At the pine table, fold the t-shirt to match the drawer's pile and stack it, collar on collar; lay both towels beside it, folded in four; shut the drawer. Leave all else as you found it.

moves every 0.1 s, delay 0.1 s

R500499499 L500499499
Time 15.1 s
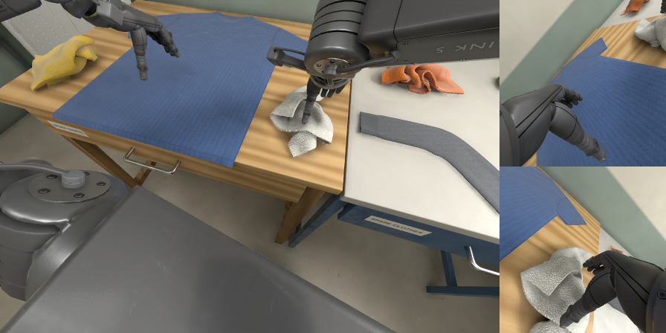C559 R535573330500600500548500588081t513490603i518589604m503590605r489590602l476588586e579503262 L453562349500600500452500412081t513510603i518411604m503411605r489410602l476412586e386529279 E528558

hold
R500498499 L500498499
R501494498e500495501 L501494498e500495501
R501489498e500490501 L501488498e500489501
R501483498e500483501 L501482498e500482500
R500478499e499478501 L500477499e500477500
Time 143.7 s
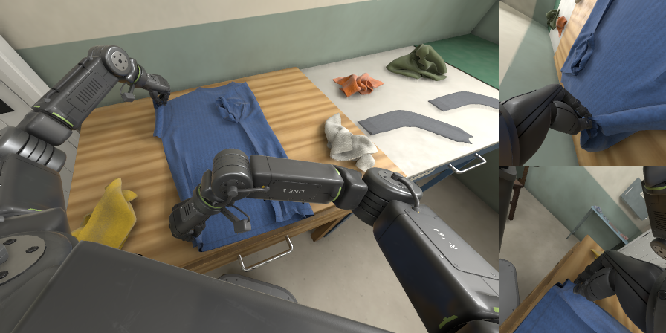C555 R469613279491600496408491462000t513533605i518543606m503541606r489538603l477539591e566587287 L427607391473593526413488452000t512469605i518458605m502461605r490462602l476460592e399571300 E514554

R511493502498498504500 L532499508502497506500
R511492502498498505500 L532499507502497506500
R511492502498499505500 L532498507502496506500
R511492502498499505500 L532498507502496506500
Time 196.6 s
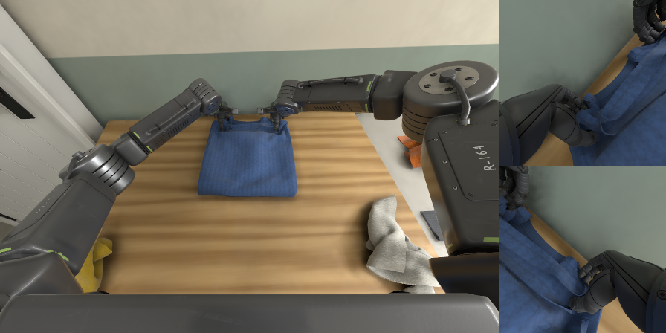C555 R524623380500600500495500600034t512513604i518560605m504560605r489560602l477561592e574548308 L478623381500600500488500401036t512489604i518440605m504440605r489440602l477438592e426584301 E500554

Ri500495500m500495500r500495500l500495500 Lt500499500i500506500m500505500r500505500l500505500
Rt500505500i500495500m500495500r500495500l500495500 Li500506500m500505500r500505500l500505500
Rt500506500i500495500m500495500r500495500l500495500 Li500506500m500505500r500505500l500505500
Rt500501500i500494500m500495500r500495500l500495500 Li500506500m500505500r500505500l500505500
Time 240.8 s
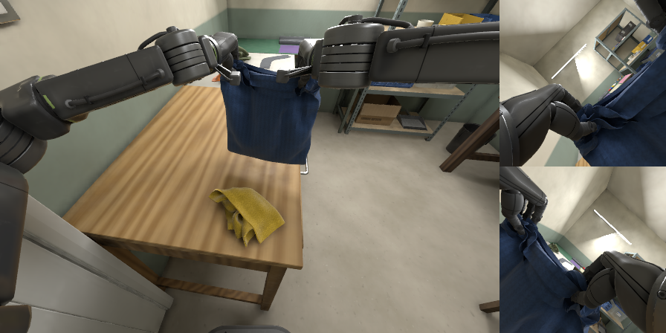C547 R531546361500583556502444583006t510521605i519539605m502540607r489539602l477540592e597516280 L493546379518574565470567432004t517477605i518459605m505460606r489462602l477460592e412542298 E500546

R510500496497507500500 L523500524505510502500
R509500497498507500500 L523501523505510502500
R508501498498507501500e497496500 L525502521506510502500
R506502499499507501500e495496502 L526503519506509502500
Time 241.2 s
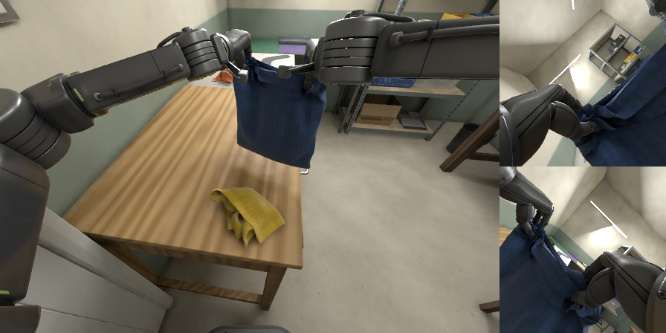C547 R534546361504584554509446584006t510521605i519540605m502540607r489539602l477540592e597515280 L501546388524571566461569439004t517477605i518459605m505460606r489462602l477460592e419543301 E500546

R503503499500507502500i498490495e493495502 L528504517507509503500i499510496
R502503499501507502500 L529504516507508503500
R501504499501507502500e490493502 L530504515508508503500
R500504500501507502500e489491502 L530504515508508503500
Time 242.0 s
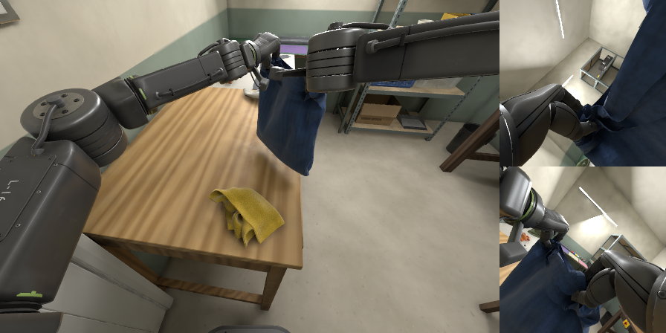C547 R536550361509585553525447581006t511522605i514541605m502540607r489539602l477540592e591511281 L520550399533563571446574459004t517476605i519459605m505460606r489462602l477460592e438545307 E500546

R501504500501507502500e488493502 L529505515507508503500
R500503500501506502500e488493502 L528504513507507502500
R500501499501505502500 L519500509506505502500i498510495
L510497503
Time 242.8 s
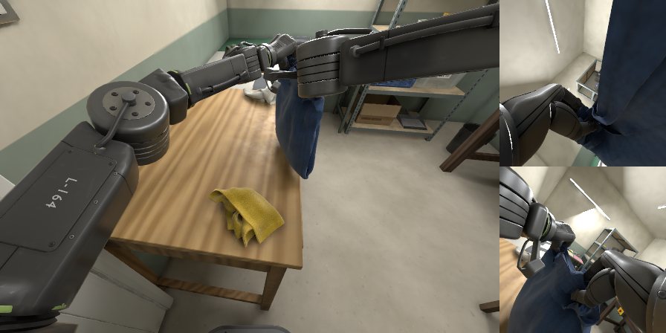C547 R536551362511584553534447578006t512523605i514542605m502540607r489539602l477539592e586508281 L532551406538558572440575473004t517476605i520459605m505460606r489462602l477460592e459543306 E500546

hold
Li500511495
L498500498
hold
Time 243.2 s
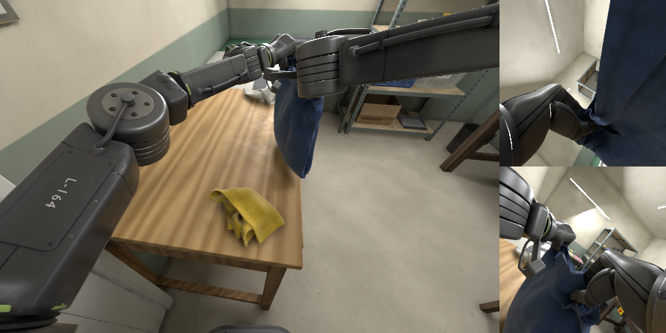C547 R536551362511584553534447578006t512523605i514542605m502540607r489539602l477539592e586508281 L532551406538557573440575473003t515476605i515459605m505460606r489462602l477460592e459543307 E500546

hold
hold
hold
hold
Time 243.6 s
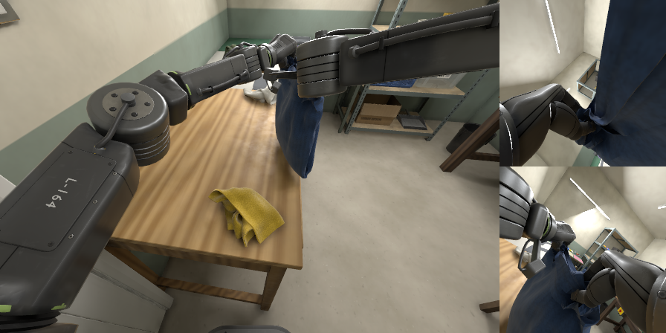C547 R536551362511584553534447578006t512523605i514542605m502540607r489539602l477539592e586508281 L532551406538557573440575473003t515476605i515459605m505460606r489462602l477460592e459543307 E500546

hold
hold
hold
hold
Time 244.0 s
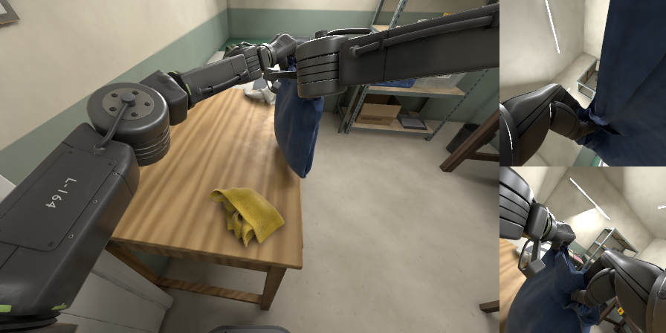C547 R536551362511584553534447578006t512523605i514542605m502540607r489539602l477539592e586508281 L532551406538557573440575473003t515476605i515459605m505460606r489462602l477460592e459543307 E500546

hold
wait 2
R491504497499500500500e490495502 L490504497499500501500
R483508496498499500500e480491503 L482509496499501501500
R476511496497499500500e475492506 L475512496499501502500
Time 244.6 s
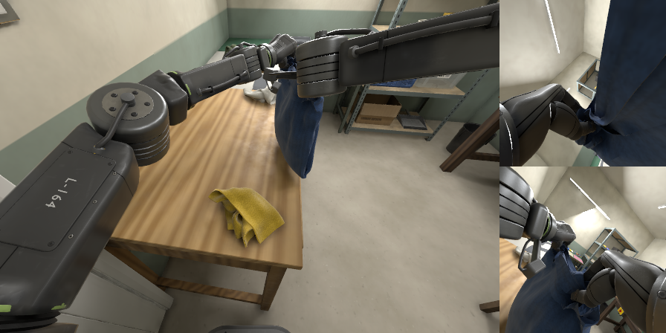C547 R536552362511584553534447578006t512523605i514542605m502540607r489539602l477539592e586507281 L532552406538557573439575473003t515476605i515459605m505460606r489462602l477460592e458543307 E500546

R473511496497500500500e475495509 L473513495499502502500
R473512496497500500500e473495508 L473513495498502503500
R474514496496500501500e470494507 L474515495498502503500
R472521495496499501500e469498510 L472522495498502504500
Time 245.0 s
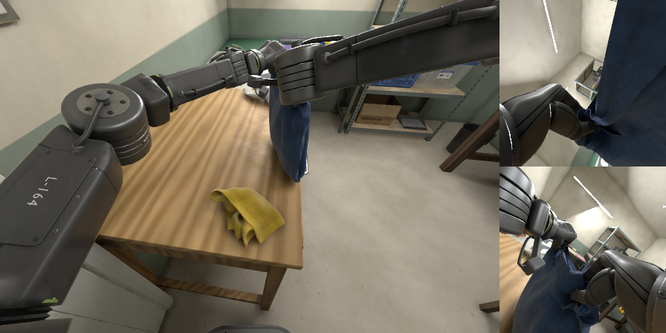C547 R528556361511586550534449579006t512523605i514542605m502540607r489539602l477539592e578505283 L524556405538559571437573473003t515476605i515459605m505460606r489462602l477460592e449543307 E500546

R469529495495499501500e469505515 L469530495498502505500
R466535495495499501500 L466536495498502506500
R466539496495500501500 L465539495497503506500
R466540495495500501500 L466540495497503506500
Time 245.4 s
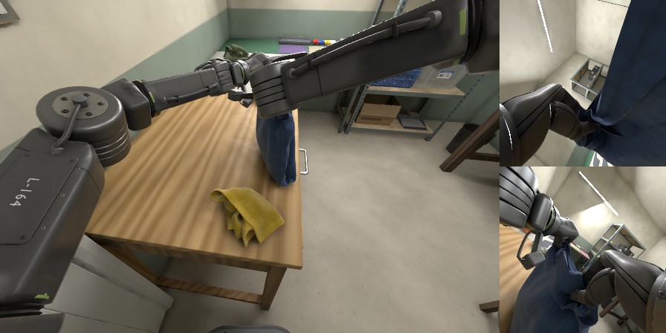C547 R519564360510588546534454582006t512523605i514542605m502540607r489539602l477539592e568505287 L515564404536563569433569473003t515476605i515459605m505460606r489462602l477460592e440545307 E500546

R466540495494500501500e468521520 L466541495497503506500
R466539495494499501500e468522519 L467541495498503506500
R466539495494499501500e468524517 L466541495498503506500
R466540495495499502500e468526516 L466540495497502506500
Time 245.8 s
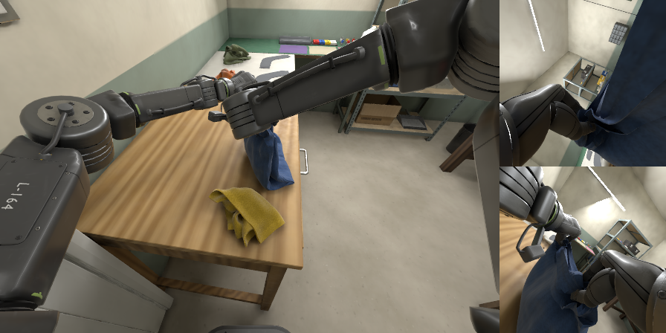C547 R508577359509591540534459585006t512523605i514542605m502540607r489539602l477539592e557511294 L504577403534567566428564473003t516476605i515460605m505460606r489462602l477460592e433548307 E500546

R466540495495499502500e469529516 L466540495497502506500
R467537495495499501500e475535517 L468537495497502506500
R468534495495499501500e482542519 L469535495498503506500
R469533495495500501500e486547518 L470533495498502506500
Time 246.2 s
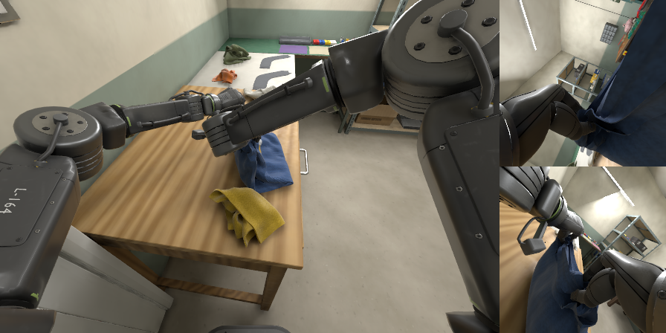C547 R497590358508593535534464587006t512523605i514542605m502540607r489538602l477539592e548520299 L493590402531570564423558474003t516476605i515460605m505461606r489462602l477460592e428552306 E500546

R470532496495500502500e484544514 L470531496498502506500
R470531496495500502500e480541510 L471531496498502506500
R471531496495499501500 L471531495498502506500
R470531495495499501500 L470531495498502506500
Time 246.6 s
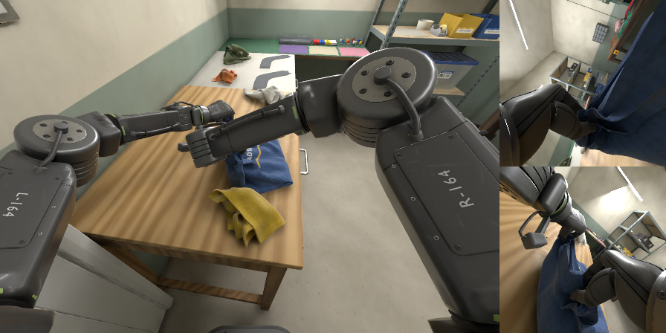C547 R487601357507595530535470589006t512523605i514542605m502540607r489538602l477539592e542534304 L483601401529574561419553475003t516476605i515460605m505461606r489462602l477460592e425555305 E500546

R470531495495499501500 L470531495498502506500
R470531495495500502500e473535499 L470531495498502506500
R472529495495500502500e476536498 L472529495499502505500
R480521496e485529498 L480521496499502504500
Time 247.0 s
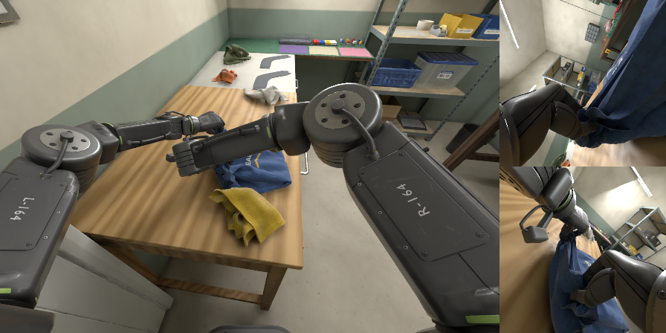C547 R477611356506597524535475590006t513523605i514542605m502540606r489538602l477539592e533544304 L473612400525577559415547476003t516476605i515460605m505461606r489462602l477460592e424559304 E500546

Re490518499
hold
hold
hold
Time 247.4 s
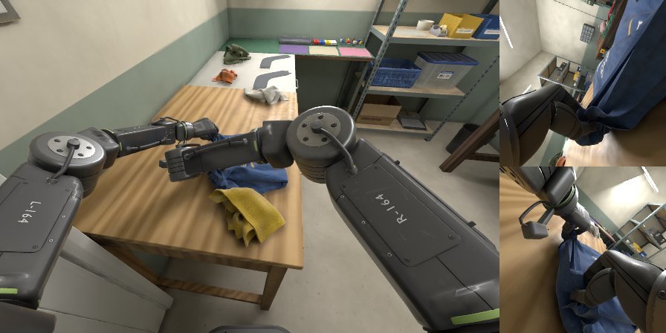C547 R472617356505597522535478591006t513523605i514542605m502540606r489538602l477539592e530551304 L468617399524578558413544477003t516476605i515460605m505461606r489462602l477460592e424562304 E500546

hold
hold
hold
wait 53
R497502500500498500500 L498501500501498499500
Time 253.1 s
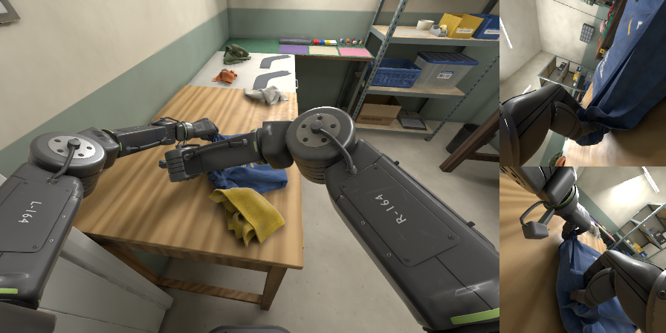C547 R472617356505598522535478591006t513523605i514542605m502540606r489538602l477539592e529551304 L468617399524578558413544477003t516476605i515460605m505461606r489462602l477460592e424562304 E500546

R493504501501496500500 L494503502502496498500
R490505503501494499500e496514499 L491505503502495497500
R489506503501494499500e496516499 L490506503502495496500i501510496
R489506503501494499500e496516499 L489506503502495496500e502511499
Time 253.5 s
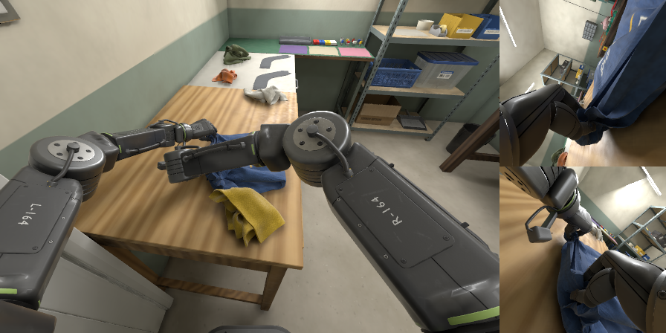C547 R469618357505597522531477592006t513523605i514542605m502540606r489538602l477539592e528553304 L466618400524576560415546475003t516476605i515460605m505461606r489462602l477460592e423563304 E500546

R490506503502494499500e495515498 L490506503502495496500e501516498
R489506503502493500500e496514498 L490506504503495497500
R489506503501493500500e495514498 L489506503503495497500
R489506503501494499500e494516497 L490506503502495497500
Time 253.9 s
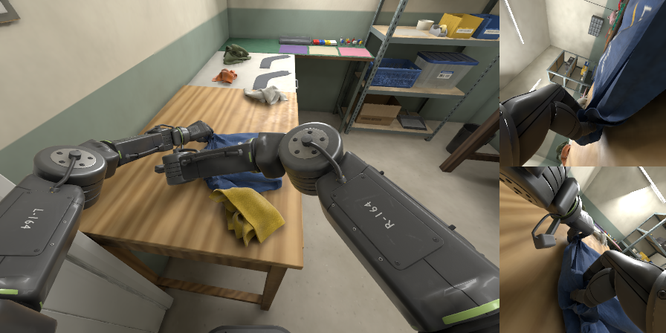C547 R466620358504597524524476594005t514523605i514542605m502540606r489538602l477539592e527557303 L462621402524574563419551471003t516476605i515460604m505461606r489462602l477460592e422568303 E500546

R490506503501494499500 L490506503502495497500
R493504502
R497502500501497500500
R499501499
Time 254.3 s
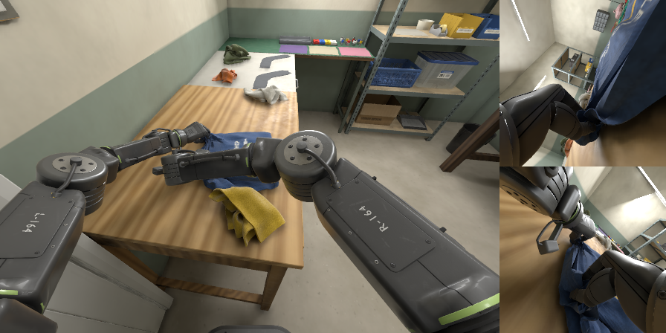C547 R463621360504597525518475595005t514523605i514542605m502540606r489538602l477539592e525560302 L459622403523572565422554468003t516476605i515460604m505461606r489462602l477460592e422571302 E500546

L500499499
hold
hold
hold
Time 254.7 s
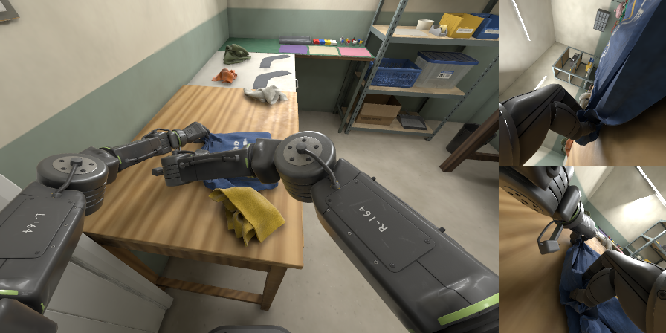C547 R462621360504597526518474595005t514523605i514542605m502540606r489538602l477539592e525561302 L458622404523572566422554468003t516476605i515460604m505461606r489462602l477460592e422571302 E500546

Rt500519494i502488495m502495497r500501500l500501500 Lt499481494i502509496m499505497r500499500l500499500
Rt499511496i503495498m501503499r499508501l499505501 Lt498489496i502501499m499498499r499492501l498492501
Rt499499499i503510501m500515500r499518501l498518501 Lt497502499i501487502m499483500r499483502l498483501
Rt498491499i502521500m500520500r500522500l499524500 Lt497509499i501478501m499475501r499477500l500478500
Rt498489500i502518500m501521500r501516500l501518499 Lt498511500i501480500m499480499r500481500
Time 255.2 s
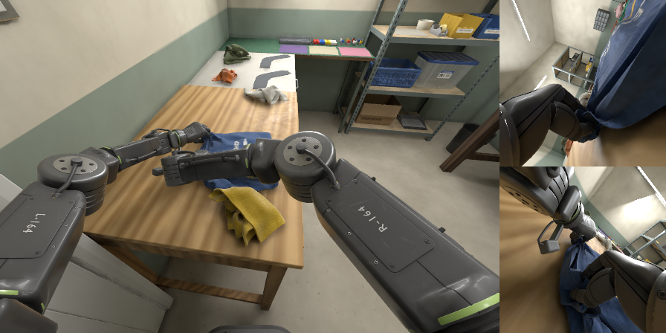C547 R462622360504597526518474595012t514524604i517549606m502549606r488550603l475550593e525561302 L458622404523572566422554468011t514476604i516454606m504451606r488451603l475449593e422571302 E500546

Rt498489500i502516498m501513499r501508499 Li502481498r501490499
Rt499496500i501505499m501505499r501505500l501505499 L502499498t500503500i501491499r501495499l501495499
Li500498500
Rt500501500i500498500
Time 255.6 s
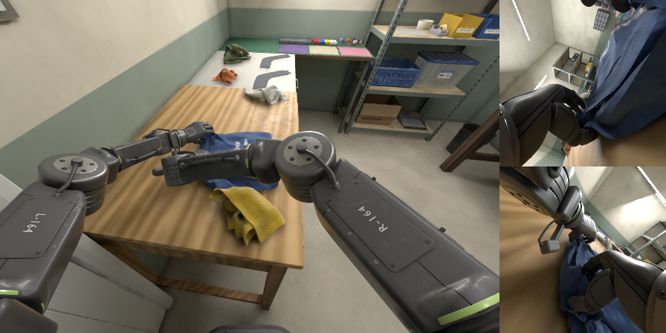C547 R462622360503597525518474595040t512513604i518566605m503565605r490563602l476565592e525561302 L459622404523572566422554468039t513486604i518433605m503436605r489436602l476435592e422571302 E500546

Rt500501500r500501500
Li500501500
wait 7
R501498499 L501497498
R500494499 L499493498
R499489499e499502500 L498488498
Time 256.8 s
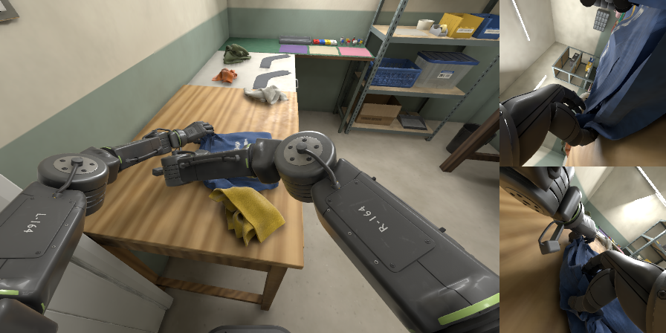C547 R462621360503597526518474595038t512514604i518564605m503564605r490564602l476566592e525561302 L459622404523572566422554468037t513486604i518435605m503436605r489435602l477434592e422571302 E500546

R497486499e501503499 L497485498
R497485499e501503499 L497484498
R497484500e500502499 L497484499
R498484500500499500500e502500500 L497483499500499499500
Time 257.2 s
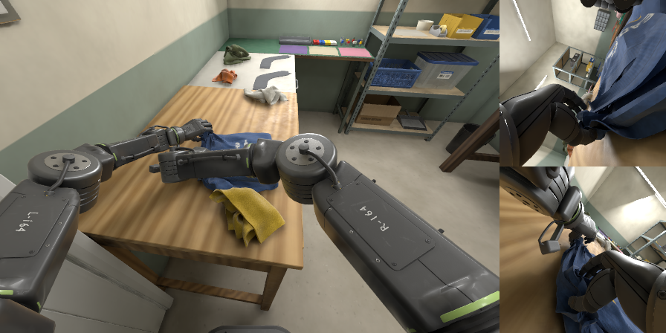C547 R461618360503597525518474595038t512514604i518564605m503564605r490564602l476566592e526562302 L457619404523572566422554468038t513486604i518435605m503436605r489435602l477434592e420569302 E500546

R499481500500495500500e507500503 L496481497498497499500
R499479500499491500500e512500505 L494479495497496498500
R500477501499488499500e517500505 L492478494496495498500
R500477501499487499500 L492478494495494498500
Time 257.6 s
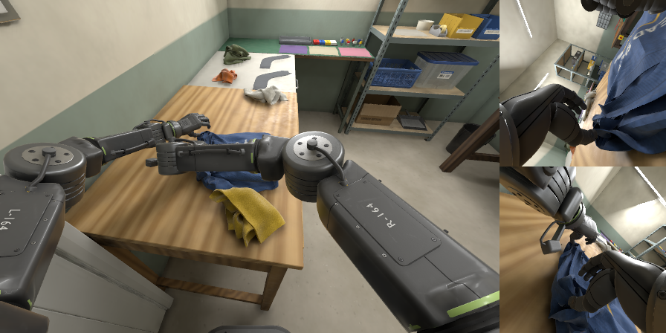C547 R460612360502597525512475596038t512514604i518564605m503564605r490564602l476566592e528561303 L456612403522573565424554465037t513486604i518435605m503436605r489435602l477434592e416564301 E500546

R501476501499486499500 L492478494495493497500
R500477501499486499500 L492478494495493497500
R500476501499486499500 L492478494495494497500
R500478501499488499500 L493480494496494498500
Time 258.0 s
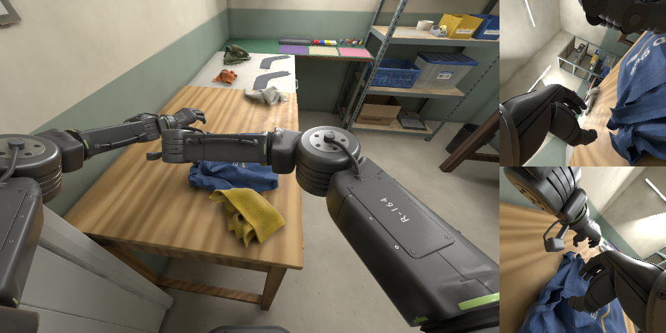C547 R460605361500597524496476597038t512514604i518564605m503564605r490564602l476566592e533560305 L452606402519576562428554456037t513486604i518435605m503436605r489435602l477434592e411558299 E500546

R501484500499492500500 L495486495
R501492499 L498492497
hold
L501498499
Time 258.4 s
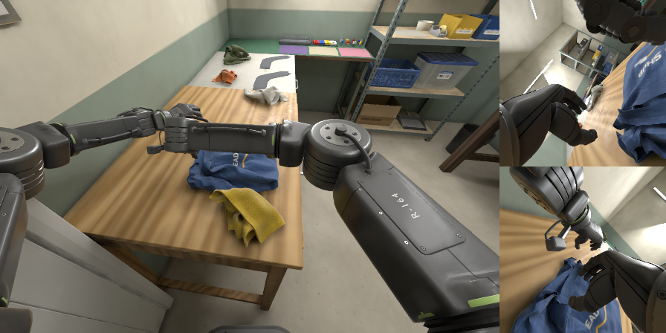C547 R459601361498597523487477597038t512514604i518564605m503564605r490564602l476566592e537557306 L451602401518577561431554451037t513486604i518435605m503436605r489435602l477434592e408554297 E500546

hold
hold
hold
hold
R502499499 L502499498
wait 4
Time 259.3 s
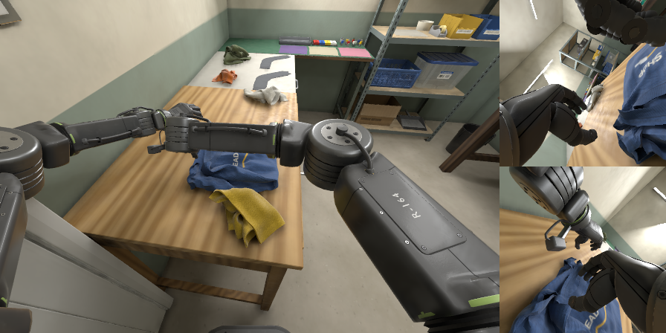C547 R460601361498597523487477597038t512514604i518564605m503564605r490564602l476566592e537557306 L451602401518577561431554451037t513486604i518435605m503436605r489435602l477434592e408554297 E500546

B497495503
B491485509
B484472517
L505495496 B478461523
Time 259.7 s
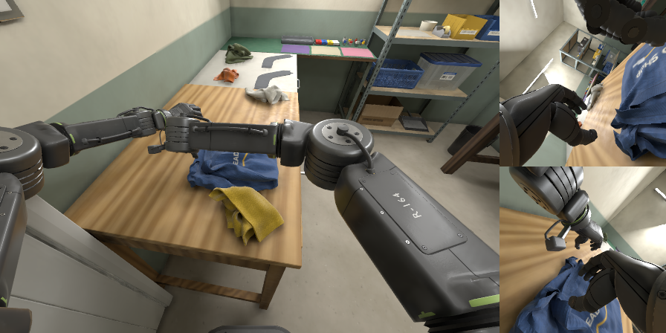C547 R461601361498597522487478597038t512514604i518564605m503564605r490564602l476566592e538557305 L452603400518578561431554451037t513486604i518435605m503436605r489435602l477434592e409553297 E500546

B474453527
B473450529
B474452528
B476458525
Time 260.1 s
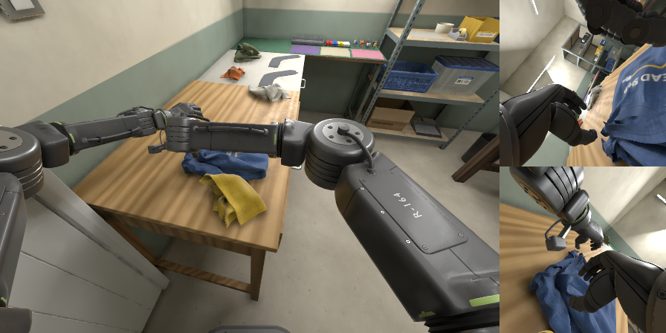C546 R460600361498597523487477597038t512514604i518564605m503564605r490564602l476566592e535557308 L451601401517577561431554452037t513486604i518435605m503436605r489435602l477434592e406553300 E500546

B481466520
B488478514
B495490506
B500494504
